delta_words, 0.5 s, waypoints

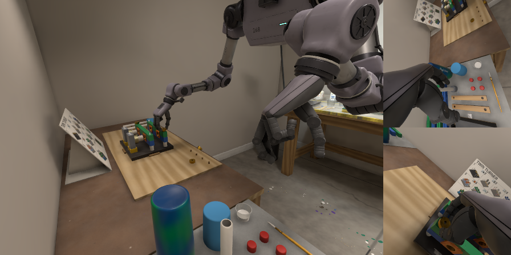R -173 324 967, 2 100 1, -79 2 -62, 20, tips 15 29 124, 22 66 125, 5 63 125, -12 42 56, -28 39 52. L 184 168 314, 16 93 -34, 87 -30 -40, 65, tips 15 -7 125, 24 -86 125, 5 -87 125, -11 -40 66, -27 -37 60. Base. Camera 466, -2 32 95, 100 5 0

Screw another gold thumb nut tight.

R left 1 near 1 tipaway 1 cw 62 tipleft 1 close 15t502515496i499492498m500492497r500501499l500500500 L left 1 down 1 near 1 tipaway 0 open 1t500500500i500500500m500499500r500500499l500500500 B500499500
